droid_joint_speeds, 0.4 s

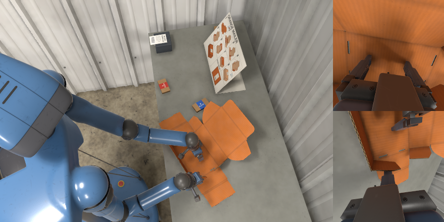R joints 5 -6 108 3 -74 -97, 496 -238 856, 46 2 -89, 89 4 46, 0. L joints -32 36 43 -5 -71 34, 575 -72 797, 16 0 -99, 1 -100 0, 94. Torso joints 725. Base. Camera 237 -561 2404, 17 44 -88, 88 -47 -6

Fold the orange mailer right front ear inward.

[-0.37, 0.00, 0.01, -0.18, 0.00, 0.37, 1.00, 0.00, 0.00, 0.00, 0.00, 0.00, 0.00, 0.00, 0.000, 0.000, 0.000, 0.000]
